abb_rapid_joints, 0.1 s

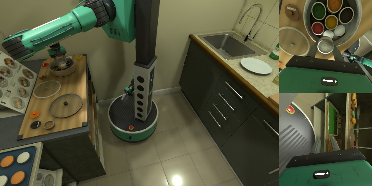R joints -4 5 -93 40 -139 -27 67, 52 96 519, 22 81 -55, 29 48 83, 34. L joints 67 62 -94 118 68 -74 37, 458 301 947, 0 1 -100, -38 -93 -1, 53. Torso joints 786. Base. Camera -506 918 1613, 30 -64 -71, -90 -44 2
T_ROB_R: MoveAbsJ [-4.1,5.5,-93.1,40.4,-139.2,-27.4,67.4], vmax, fine, tool0;
T_ROB_R: g_MoveTo 34.4;
T_ROB_L: MoveAbsJ [67.5,61.9,-94.2,117.9,68.4,-74.4,37.5], vmax, fine, tool0;
T_ROB_L: g_MoveTo 53.0;
Set_torso [785.5];
Set_base [0.0,0.0,0.0];

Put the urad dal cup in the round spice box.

T_ROB_R: MoveAbsJ [-4.2,5.4,-93.0,40.3,-139.2,-27.4,67.4], vmax, fine, tool0;
T_ROB_L: MoveAbsJ [66.5,59.7,-94.2,117.4,66.8,-74.4,42.0], vmax, fine, tool0;
T_ROB_L: g_MoveTo 37.7;
